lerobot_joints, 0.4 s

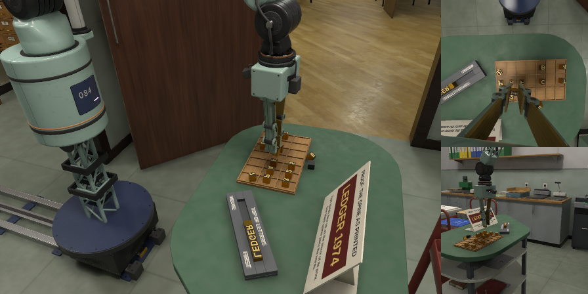R joints 6 54 93 1 33 2, 871 -90 115, 0 1 -100, 17 99 1, 19. Torso joints 249. Camera 1049 -858 647, -33 75 -57, 93 37 -6
{"j1.pos": 6.4, "j2.pos": 54.0, "j3.pos": 92.8, "j4.pos": 1.4, "j5.pos": 33.4, "j6.pos": 2.3, "grip.pos": 11, "t1.pos": 248.6}

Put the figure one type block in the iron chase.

{"j1.pos": 13.9, "j2.pos": 55.2, "j3.pos": 90.5, "j4.pos": 0.1, "j5.pos": 34.6, "j6.pos": 23.3, "grip.pos": 0, "t1.pos": 248.6}
